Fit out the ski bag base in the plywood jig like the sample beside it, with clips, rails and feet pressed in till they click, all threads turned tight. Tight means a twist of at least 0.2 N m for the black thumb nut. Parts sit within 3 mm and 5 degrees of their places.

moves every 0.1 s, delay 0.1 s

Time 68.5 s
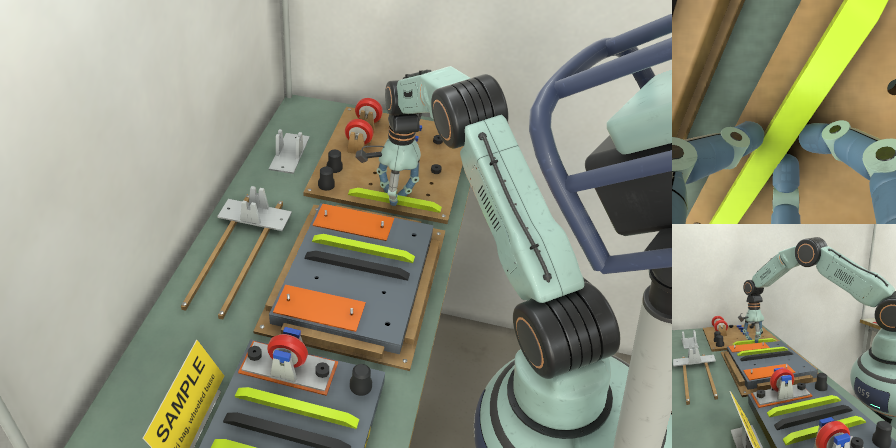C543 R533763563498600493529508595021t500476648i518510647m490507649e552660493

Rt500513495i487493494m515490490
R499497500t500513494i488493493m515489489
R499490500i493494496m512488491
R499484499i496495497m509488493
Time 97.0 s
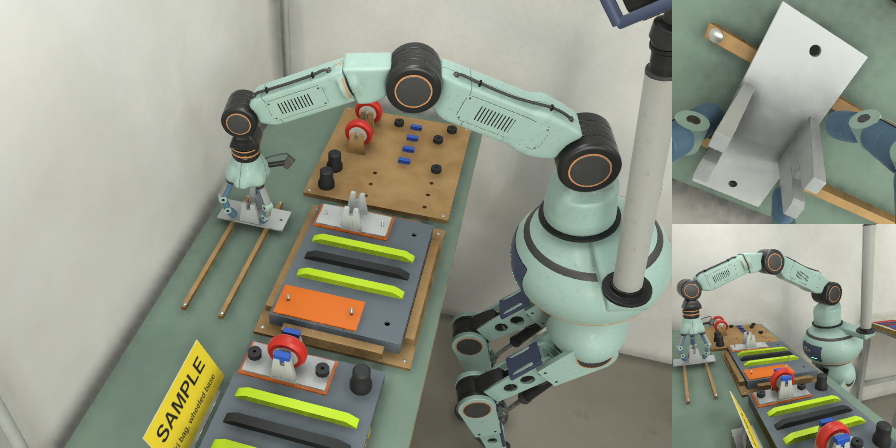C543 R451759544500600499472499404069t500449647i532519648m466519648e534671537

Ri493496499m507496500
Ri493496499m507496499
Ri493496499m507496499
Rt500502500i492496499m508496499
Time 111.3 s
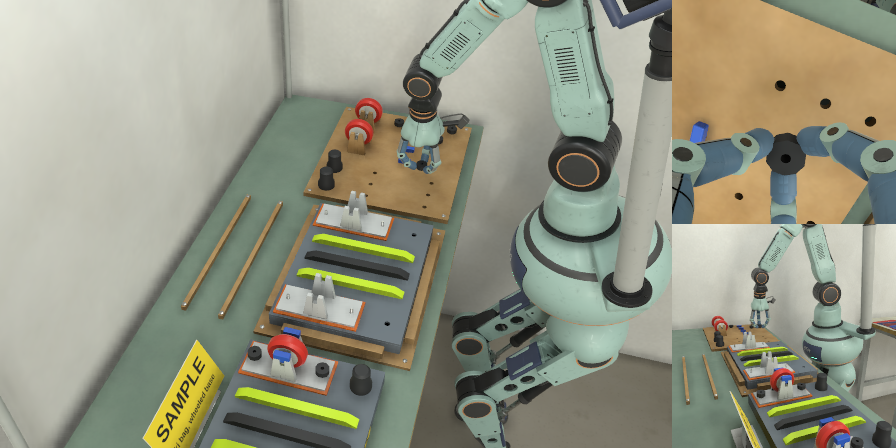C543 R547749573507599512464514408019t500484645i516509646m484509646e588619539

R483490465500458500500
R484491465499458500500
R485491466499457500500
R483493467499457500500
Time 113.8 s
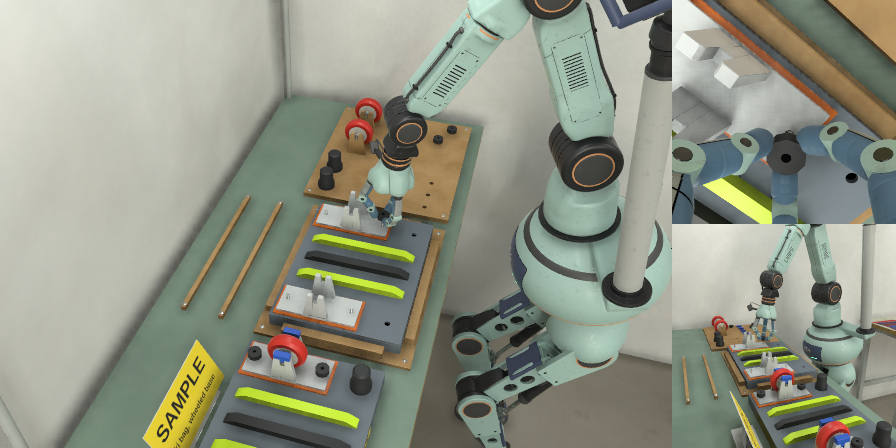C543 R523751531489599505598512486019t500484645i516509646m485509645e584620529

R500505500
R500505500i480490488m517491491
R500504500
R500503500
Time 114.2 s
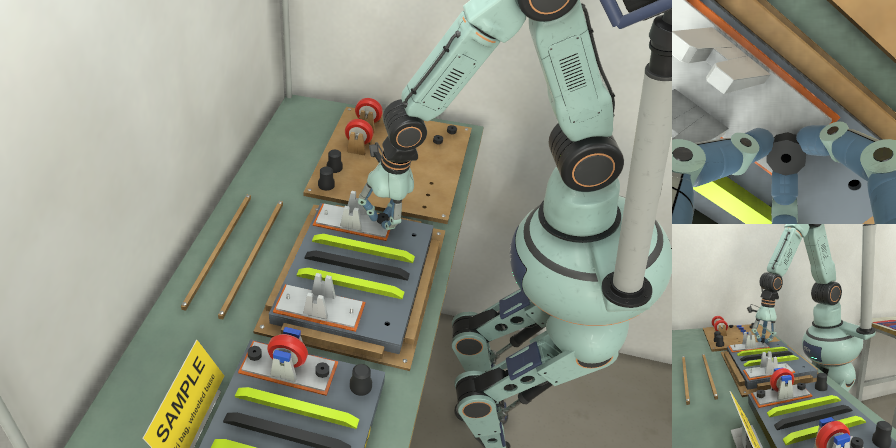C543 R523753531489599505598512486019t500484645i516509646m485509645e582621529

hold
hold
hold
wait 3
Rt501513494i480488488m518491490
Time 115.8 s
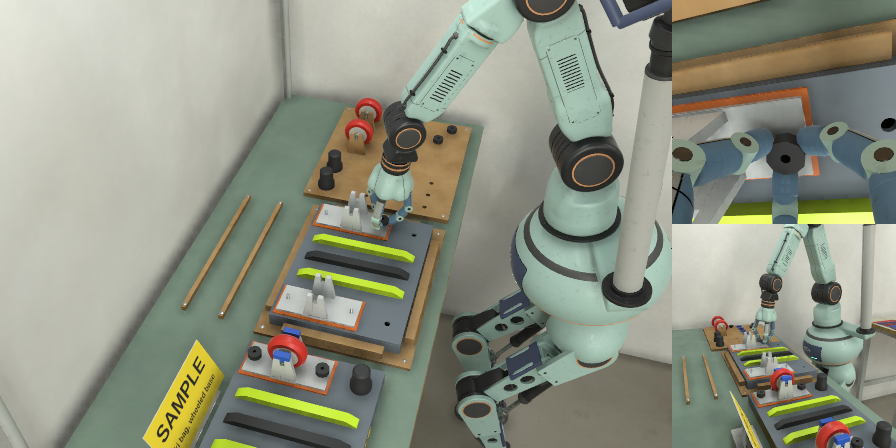C543 R524754531489599505543509410020t500484646i516509646m484510646e581621529

R501500500494557503500t501513493
R501500500493557504500
R501500500493557504500t501513494m519490489
R501499500493557504500
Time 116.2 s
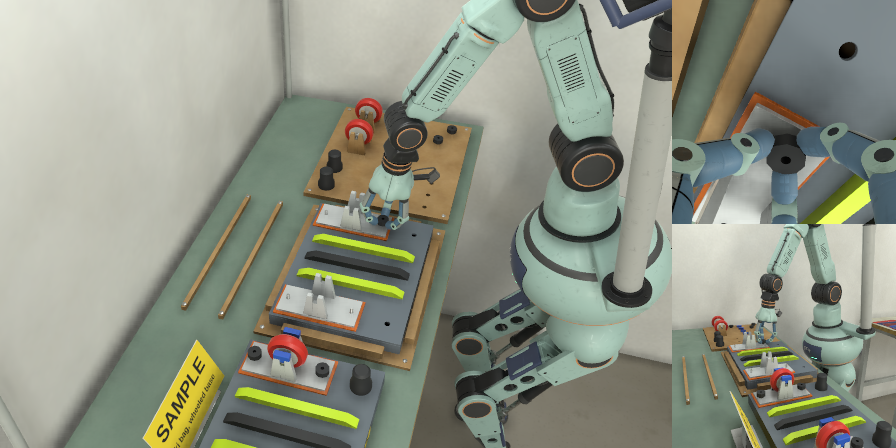C543 R524754531489599505461500408019t500484645i515509645m484510646e582621529

R500499499494557503500
R500500499494557503500
R500500499493557504500
R500499499493556504500
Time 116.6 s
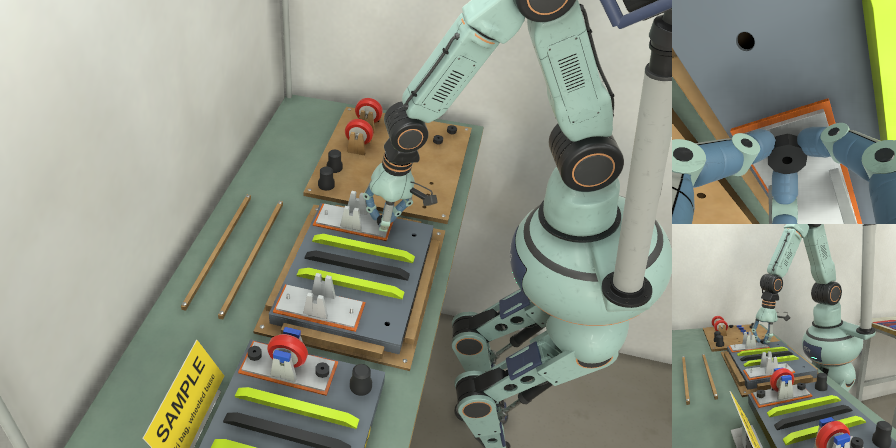C543 R524754531489599505405491470019t500485645i515510646m484510646e582621529

R500499499494556504500
R500500499494557504500t501511495i479488488m519489488
R499500499494557504500
R499499499493557503500
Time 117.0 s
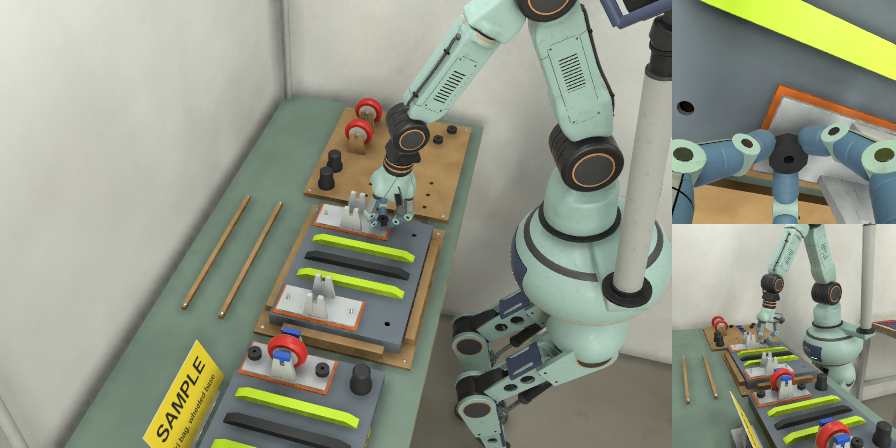C543 R524754530488599505416487553019t500485645i516510646m485510646e582621529

R499499499493556503500
R499500500494557504500
R499500500494557504500t501510495i478489486
R499499500494557503500
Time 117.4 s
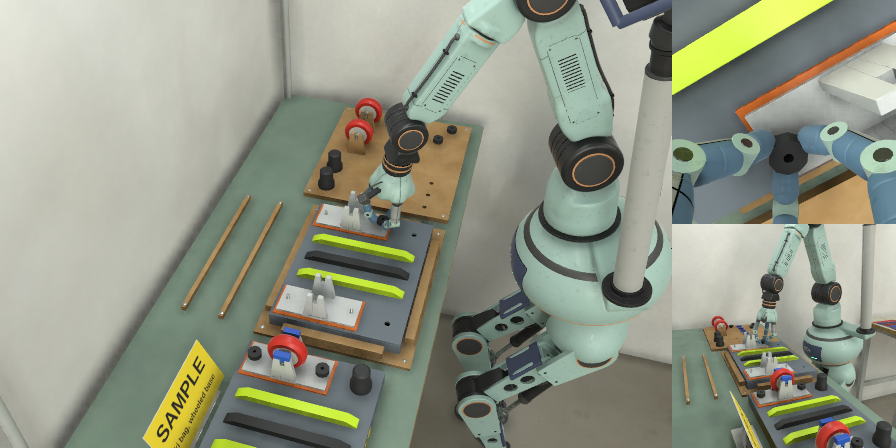C543 R524754530488599505485493599019t500485645i517509647m485510646e582621529

R499499500494557503500
R499499500494556503500
R499499500494554503500
R499499501495547503500t501511495i477490486m517490490
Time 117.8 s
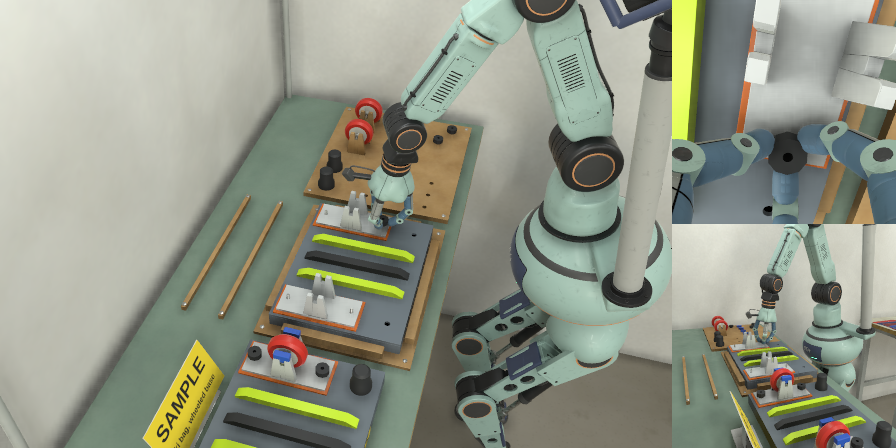C543 R524754530489599505564503576019t500484645i517509647m485510645e581621529

R500499501496537503500
R500499500498521501500
R500499500500507500500
hold
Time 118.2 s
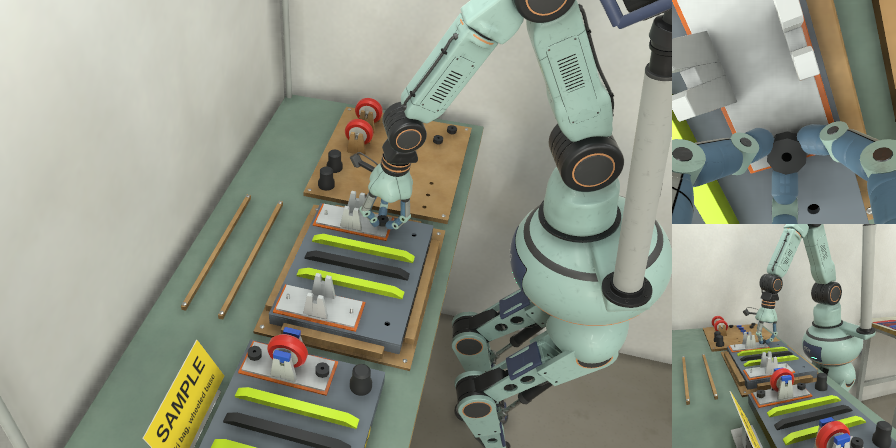C543 R523754530489599505591508540019t500484645i516509646m485509645e581621529

hold
R500500500500500500500t501509496i482492490m513493493
Rt500503499i494497497m505498498
R500499500t500499500i501501500m499500500
Rt500497500i503502500m497501500
Rt500496500i503502500m497502500
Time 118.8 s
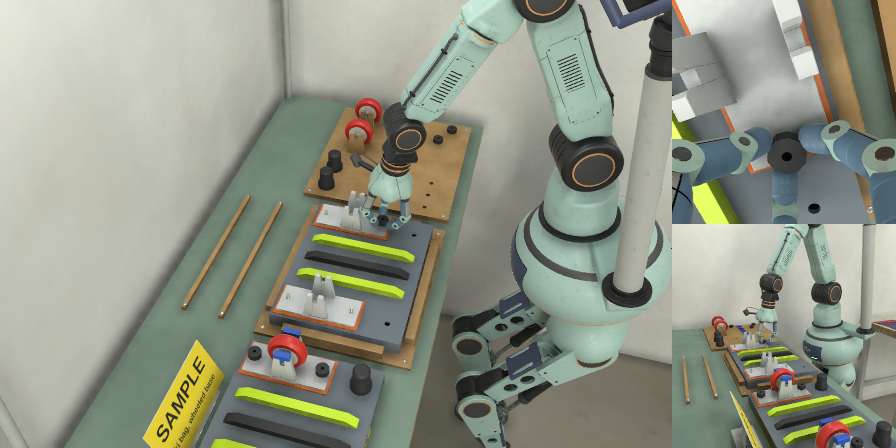C543 R523754530489599505591508540023t500482646i518510647m484510646e581621529

Rm498501500
Rt500498500
Rt500498501m499500501
R500500500500497500500t500498501m498500501
R500500500502483500500
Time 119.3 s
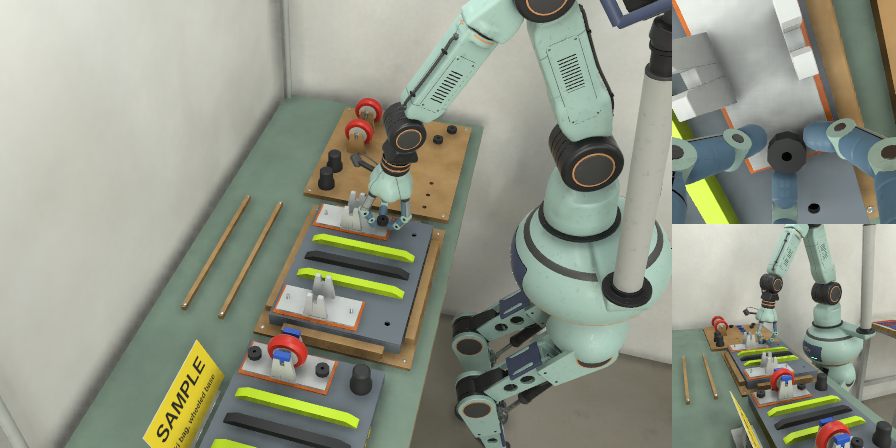C543 R523754530489599505591508540029t500479646i521511647m481511646e581621529

R501500500504468499500t500498500
R501500500505454498500t500499500i500501500m499501500
R501500501505446498500
R501500501506443498500
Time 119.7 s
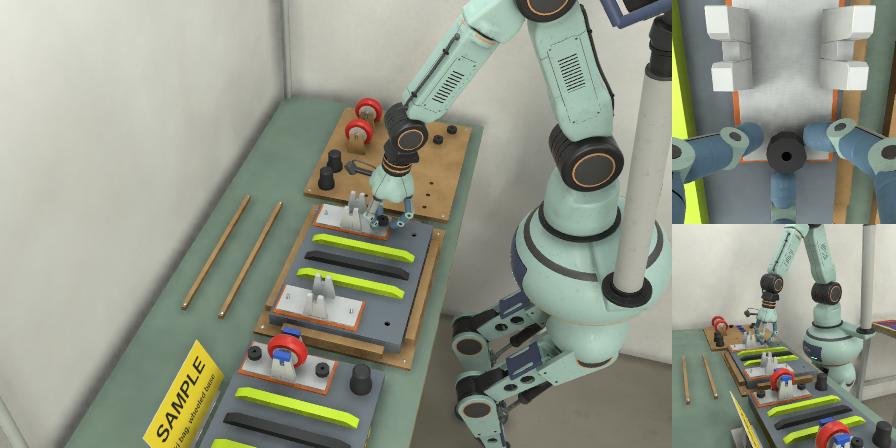C543 R524754530488599505565504576031t500476647i521512647m480511647e582621529

R500500501506444499500
R499500501506443499500
R500500501507443498500
R500500500508442498500
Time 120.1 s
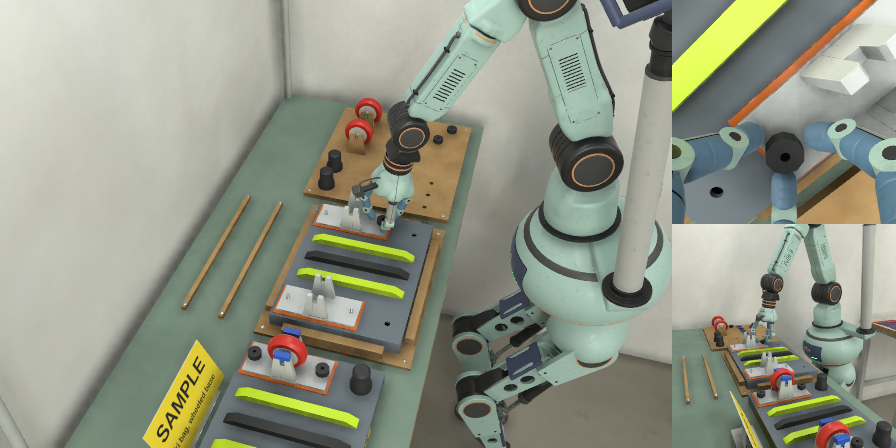C543 R524754531486599503486495599032t500476647i521512647m479512647e582621530

R500500500508442498500
R500500500508443498500
R500500500508442497500
R500500500508442497500
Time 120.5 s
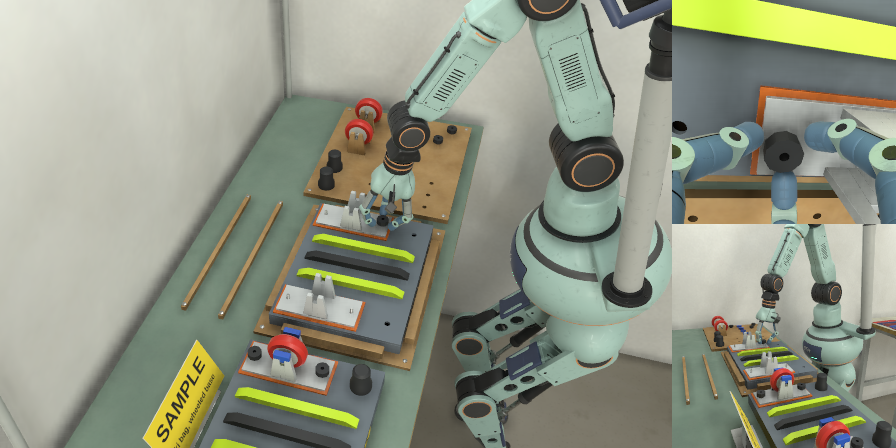C543 R524754531486599503416486552032t500476647i521512647m479512647e582621530

R500500500508443498500
R500499500507444498500
R500499500508443497500
R500500500508443498500
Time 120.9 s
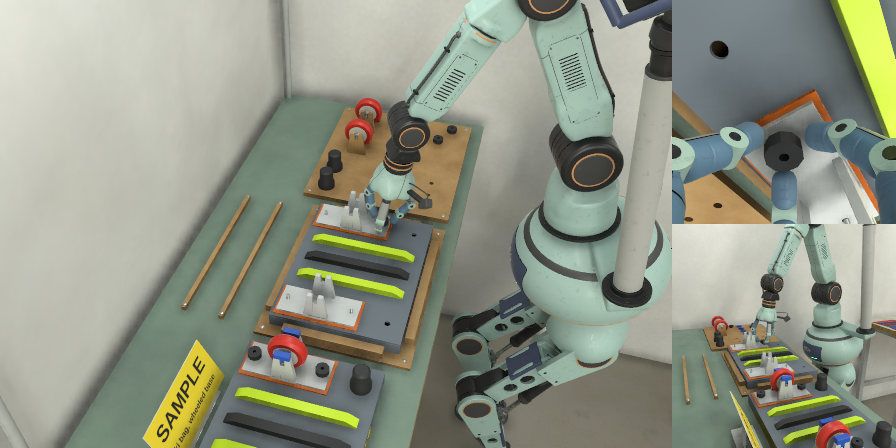C543 R524754531486599503406488468032t500476647i521512647m479512647e583621530

R500500500508442498500
R500500500508443498500
R500500500508442497500
R500500500508443497500
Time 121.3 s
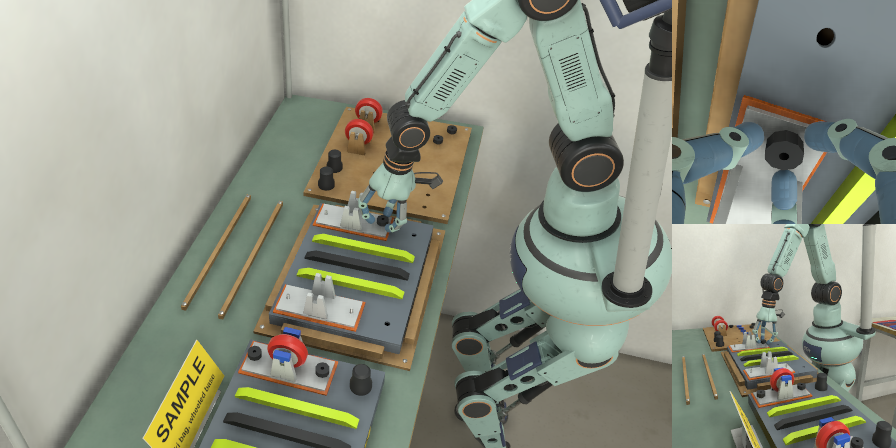C543 R524753531486599504464498407032t500476647i521512647m479512647e583621529

R500500500508443498500
R500500500508443498500
R500500500508443498500
R500500500507443498500
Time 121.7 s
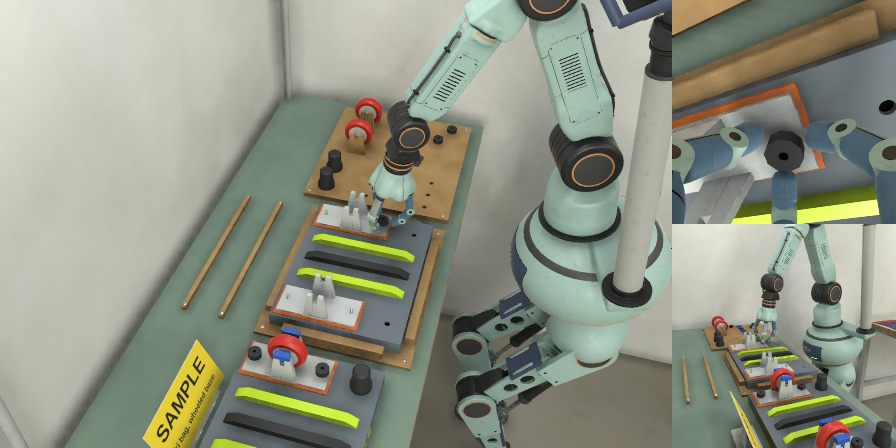C543 R524753531486599504547510413032t500476647i521512647m479512647e583621529

R500500500507444498500
R500500500507452498500
R500500500505464499500
R500500500503480499500
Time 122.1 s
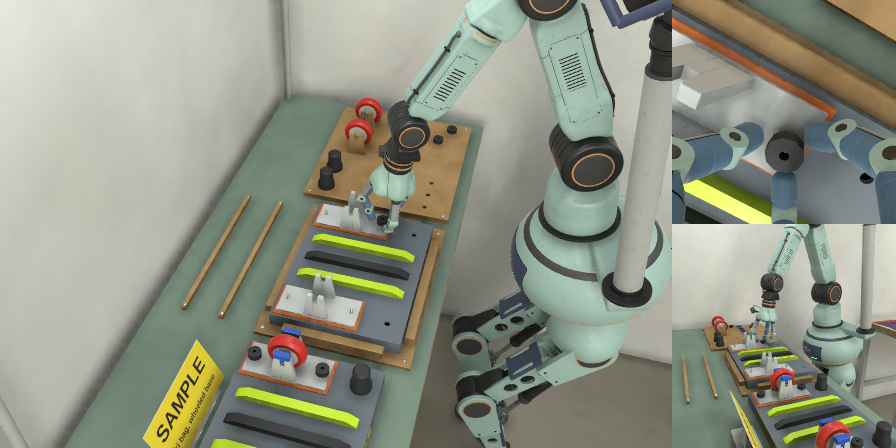C543 R524753531486599504596514475032t500476647i521512647m479512647e583621529

hold
R500500500500499500500
hold
hold
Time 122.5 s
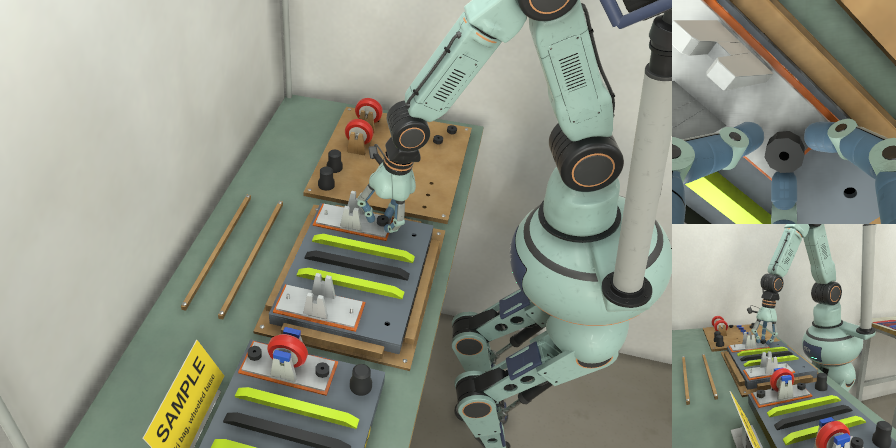C543 R524753531486599504599514493032t500476647i521512647m479512647e583621529

Rt500505500i495497500m504497500
hold
Rt500505500i495497500m504497500
Rt500505500i499499500m505498500
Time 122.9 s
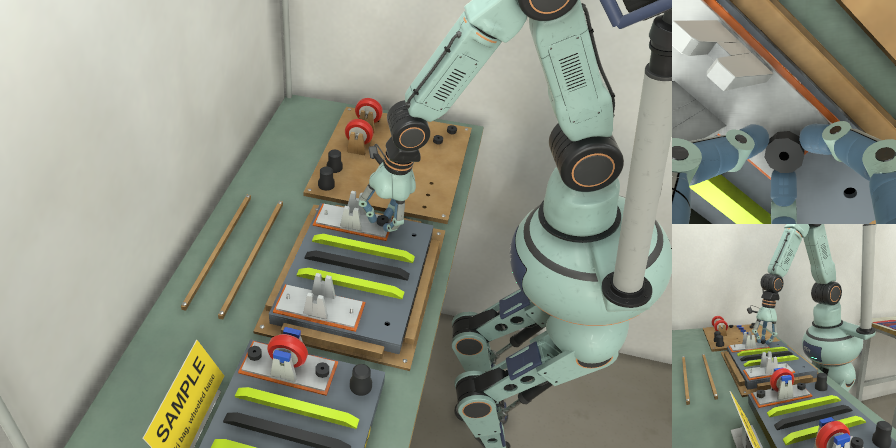C543 R524753531486599504599514493024t500481647i517510647m482510647e583621529

Rt500501500i498498499m501500500
Rt500506497i490494495m509495496
Rt500511494i484490491m514491492
Ri484491491m514491492
R500500500500503500500t500511495i485491492m514492492
R500499500498517501500
R500499500495533502500m513492493
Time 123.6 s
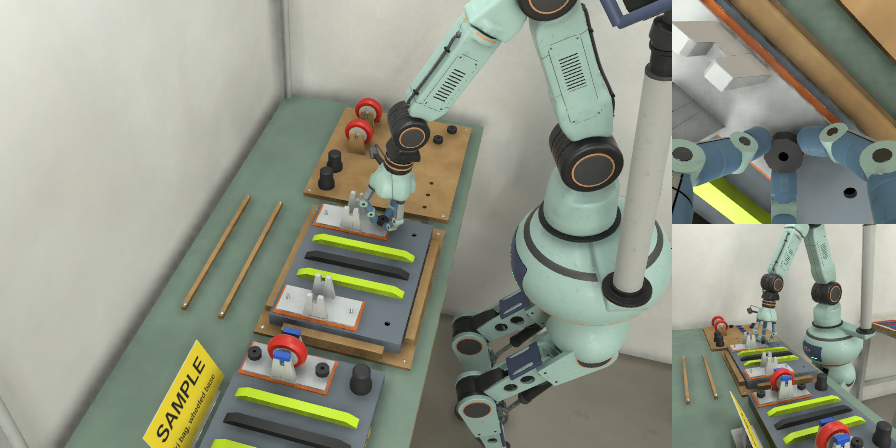C543 R524754531486599504599514492020t500483646i516509646m484509646e582621529

R500499501493546502500
R500499501493553502500
R500500500492558502500i484491492m514490492
R500500500492559502500t500513493i482490490m516489490
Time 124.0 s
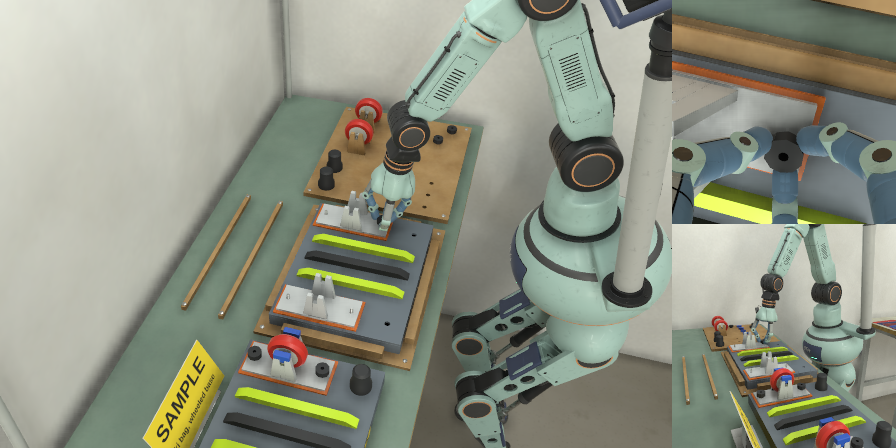C543 R524754531486599504574513434020t500483646i516509646m485510647e583621529

R500499501492558503500t500515493i481489489m517488489
R500499501492558503500t500515492i480488488m519487487
R500499500492558503500
R500500500492558502500t500514493
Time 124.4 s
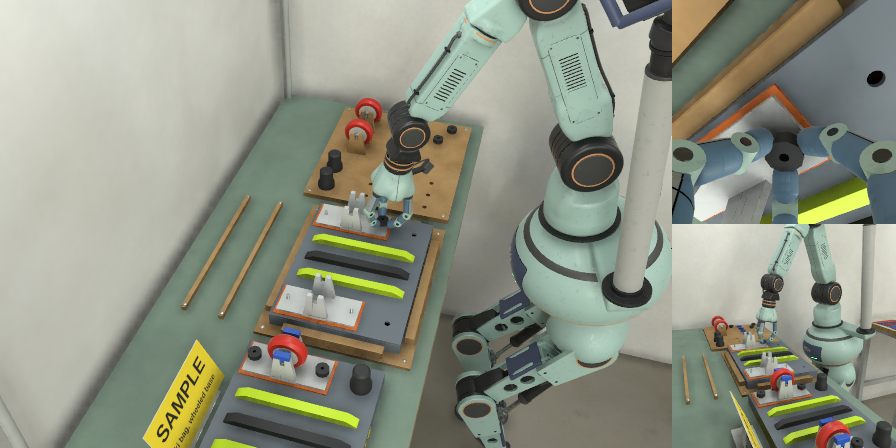C543 R524754531486599504496503400019t500484646i515510646m485510647e583621530

R500499500492557503500
R500499500492557503500
R500500500492558503500
R500500501492558503500
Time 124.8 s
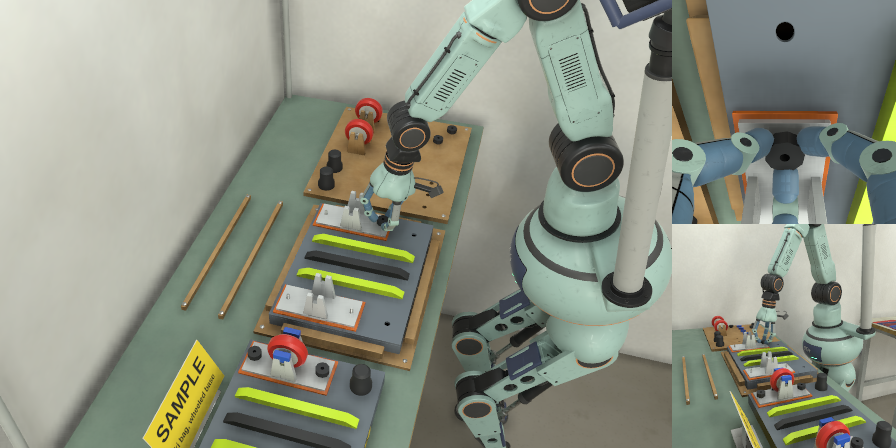C543 R524754531487599504421492440019t500484646i515510646m485510647e582621529

R500499500492558503500
R500499500492557503500i479488487m518485487
R500500500492557503500
R500500500492557503500
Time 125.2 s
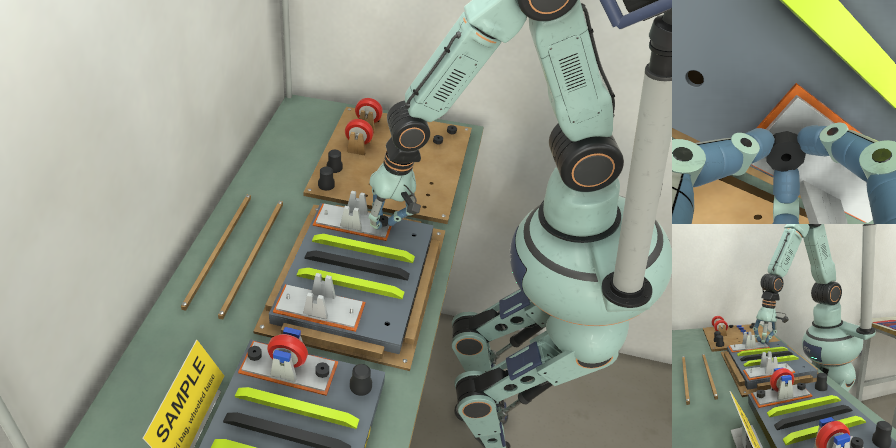C543 R524754531487599504404486523019t500484645i516510647m485510646e582621529

R500499500493557503500
R500499500493558503500
R500499500492558503500
R500499500492558503500
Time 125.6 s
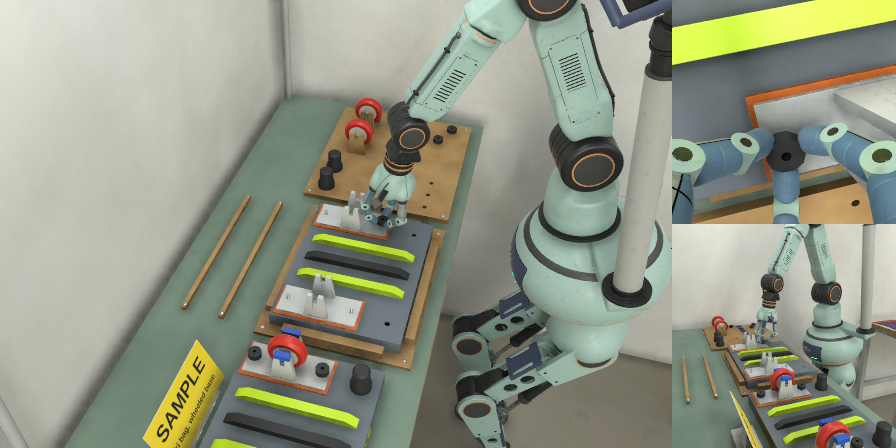C543 R524754531487599504455490589019t500484645i516510647m486510646e582621529

R500499501493557503500t500513494i478488486m516485488
R500499500492558503500
R500499500492558503500
R500499500493555503500
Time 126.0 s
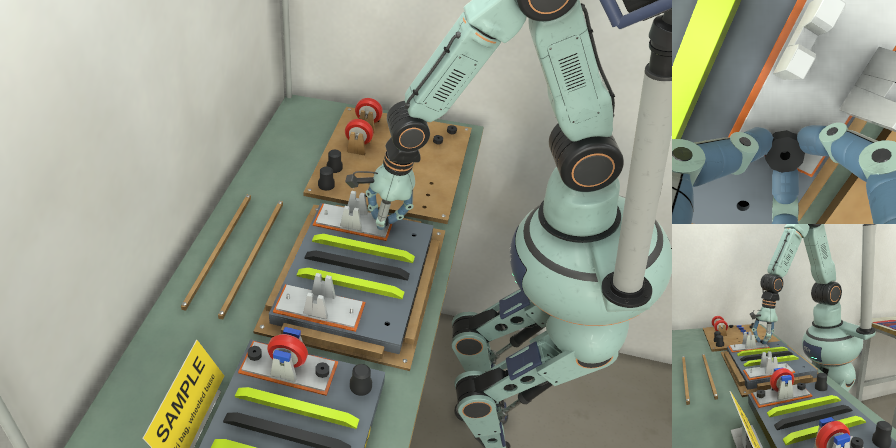C543 R524754531487599503541503591019t500483646i516510647m486509645e582621530

R500499500494547502500
R500499500495537502500
R500499500497522501500t500515492i479489487m516487490
Rt500511495i486492492m510490494
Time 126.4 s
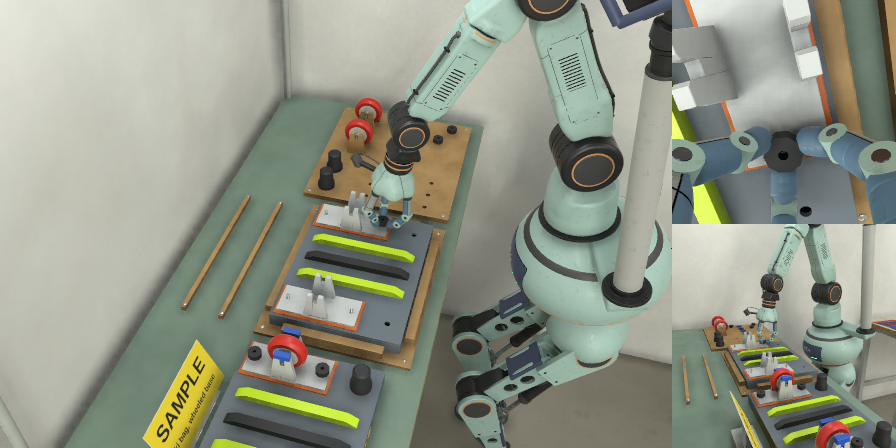C543 R524754531486599503590511542019t500482646i515509646m485508645e582621530

hold
hold
hold
Rt500509496i489494494m508493495
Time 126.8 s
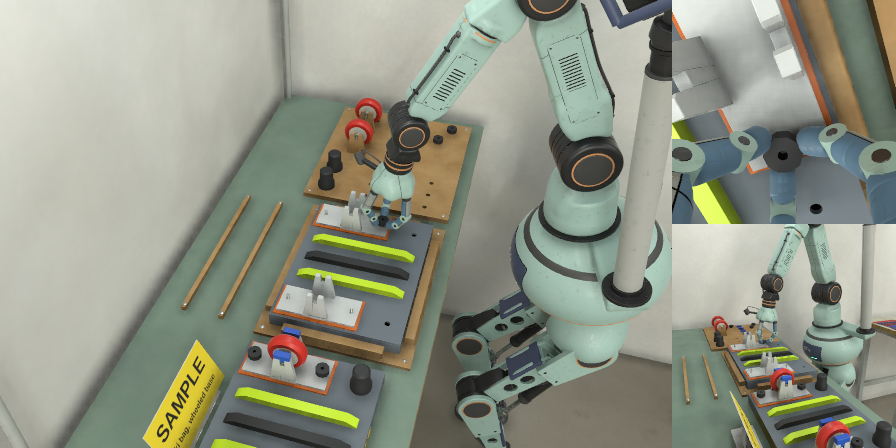C543 R524754531486599503593512536020t500482647i515510647m484508645e582621530

Rt500503499i496498499m503497499
Rt500499500i501500500m499500500
Rt500497500i503501500m497501500
Rt500496500i503502500m496502500
hold
Rt500497500i502502500m499501500
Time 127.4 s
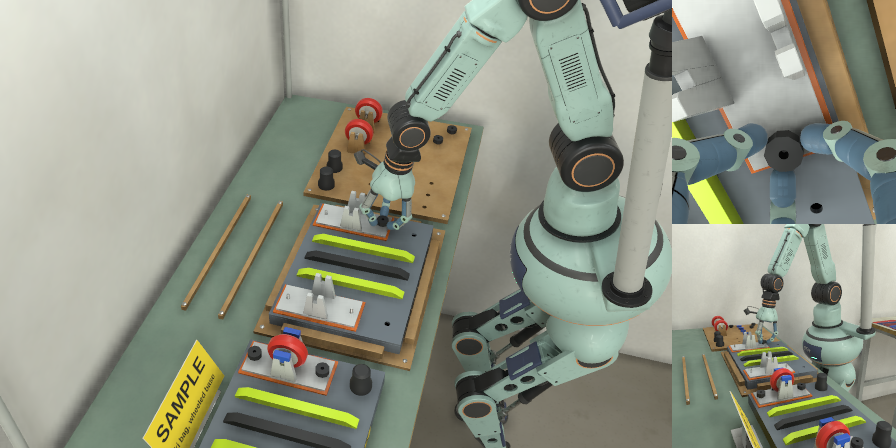C543 R524753531486599503592512536027t500478647i519511647m481510646e583621530

Ri502501499m499501500
R500500500501497500500
R500500500503483499500m499501501
R500500500505467499500
R500500500506455498500
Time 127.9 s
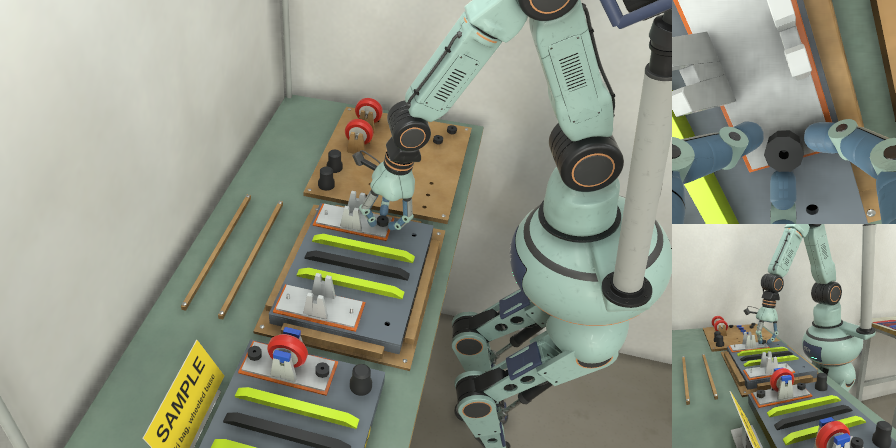C543 R524753531486599504588510546032t500476647i520512646m480511646e583621529

R500500500507447498500
R499501500507444498500
R500500500508443498500
R500500500508443498500
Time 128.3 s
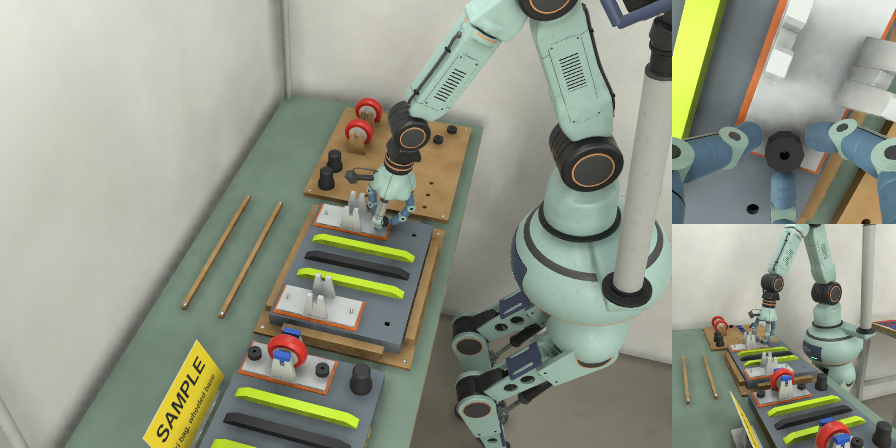C543 R524754531486599503532501595032t500476647i521512646m479512647e583621529

R500500500508443498500
R500500500508444498500
R500500500508443498500
R500500500507443497500
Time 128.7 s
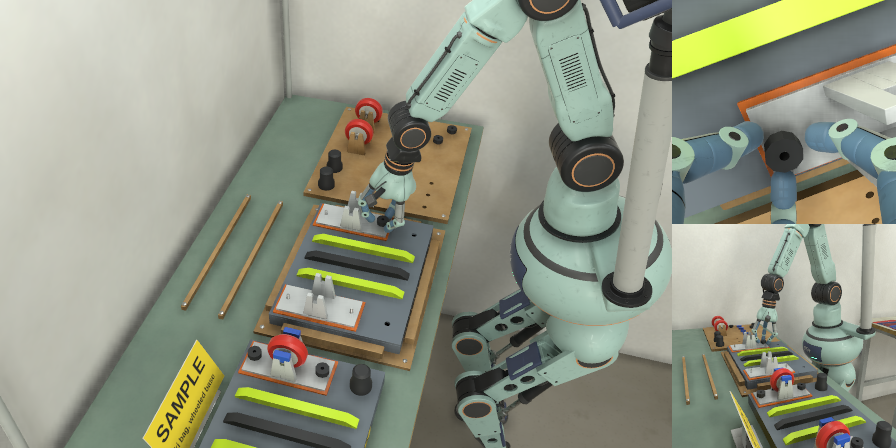C543 R524754531485599504450489586032t500476647i521512646m479512647e583621529

R500500500508443497500
R500500500508443498500
R500500500508443498500
R500500500508444498500
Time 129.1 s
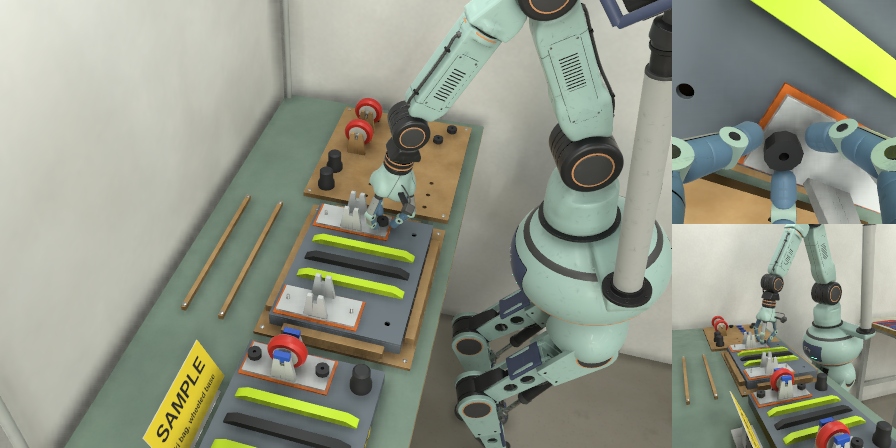C543 R524754531486599503402486515032t500476647i521512646m479512647e583621529

R500500500508443497500
R500500500508442497500
R500500500508443498500
R500500500508444498500
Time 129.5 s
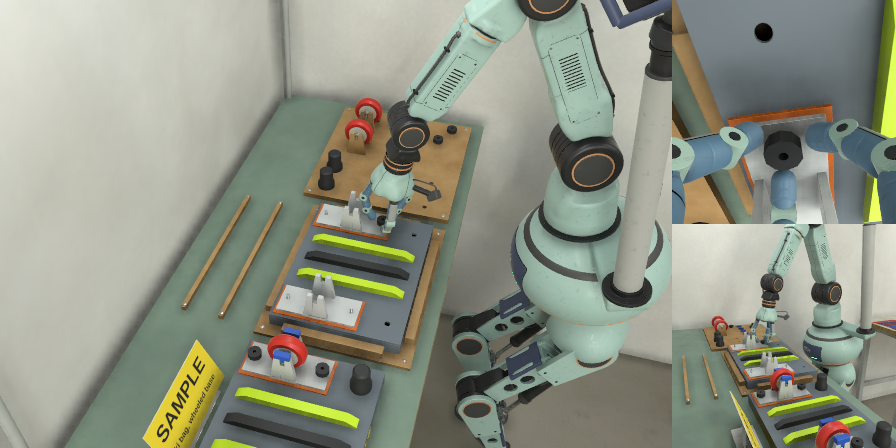C543 R524754531487599503425492435032t500476647i521512646m479512647e582621529

R500500500508443497500
R500500500508443497500
R500500500507443498500
R500500500507443498500
